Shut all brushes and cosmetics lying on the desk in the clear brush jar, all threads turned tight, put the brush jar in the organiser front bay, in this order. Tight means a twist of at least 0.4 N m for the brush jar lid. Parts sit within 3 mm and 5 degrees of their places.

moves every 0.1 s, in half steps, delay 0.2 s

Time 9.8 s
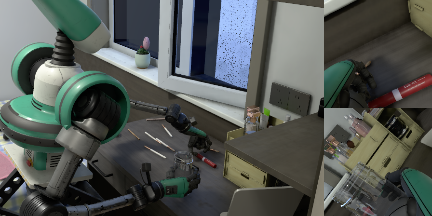C522 R525674546530500595595500470055t516512624i521581625m504582625r488582622l473581609e429654452 L545690603515596478417500444020t517477606i517428607m506457574r490459566l479461560e435633621

Ri500495500m500495500r500495500 L505526496
Ri500495500m500495500r500495500 L504526498
Ri500495500m500495500r500495500 L502522501
Ri500495500m500495500r500495500 L498518499
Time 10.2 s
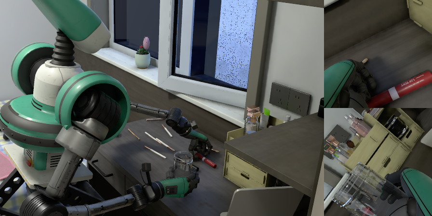C522 R525674546530500595595500470051t515509624i521574625m504576625r488576622l473583609e429654452 L546694602515596478417500444020t517477606i517428607m506457574r490459566l479461560e436634619

Ri500499500m500495500r500495500 Li500500501
Rt500501500m500495500r500495500 L497518501501500503500t500501501m500500503
Ri500501500m500495500r500495500
Rm500495500r500495500 Lm500500504
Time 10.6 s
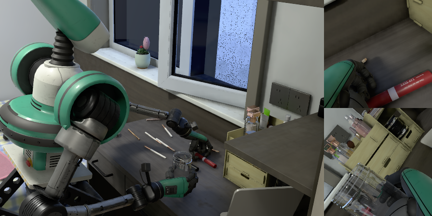C522 R525674546530500595595500470047t515508624i521571626m504570625r488570622l473583609e429654452 L546695603515596478417500444020t517477606i517429607m506457572r490459566l479461560e436635618

Rm500495500r500498500
Rm500495500r500501500 L497516498t499501501
Rm500495500r500501500 L497510498i499499502m500500504
Rm500495500 L497506498t499500502
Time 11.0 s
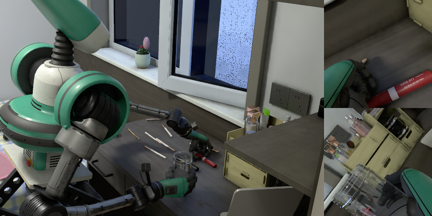C522 R525674546530500595595500470044t515508624i521572626m504564625r488566622l473583609e429654452 L546695603515597479417500444020t517478606i517429607m506457573r490459566l479461560e437634618

Rt500509500i500496499m500499499r500498499
Rt501525497i500489497m500496497r500497499 Lt500500501
Rt502538492i500482495m500492496r500495499l500499500 Lt500500499
Rt503539489i499480494m500488495r500494498
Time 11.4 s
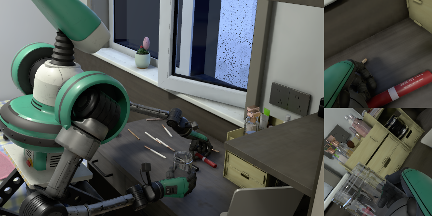C522 R525674546530500595595500470040t516511624i521570625m504561626r488567622l473583609e429654452 L546694603514597479417500444020t516478607i517429608m506457575r490459566l479461560e436634618

Rt502533491m500488495r500493498l500498500 Lt501495500i501506500m500499500
Rt501529492l500497500 Lt501495500
Ri500481495m501489495
Rl500498500 Lt500502500i501505500
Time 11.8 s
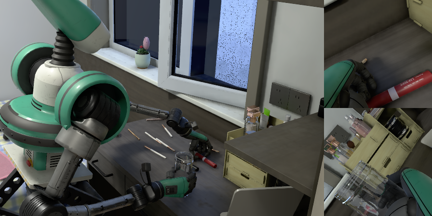C522 R525674546530500595595500470026t517523622i520568624m503560625r487565621l473582609e429654452 L546694603515597479417500444017t517476607i517431608m506456574r490459566l479461560e436634618

Li501505500m500501501
Rt500528493r501494498l500498500 Li501505500
Li500505500
Li500505500m500500501
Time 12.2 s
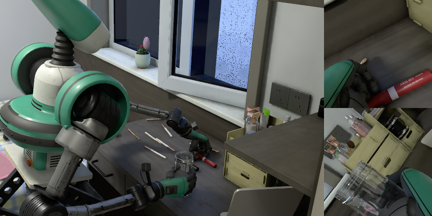C522 R525674546530500595595500470027t517522622i521568624m504560624r487565621l472581609e429654452 L546694603514597478417500444014t517476606i518437608m506456574r490459566l479461560e436634618

Rt499528493l500497500 Li500505500
Li501505500
Li501505500
Li501505500
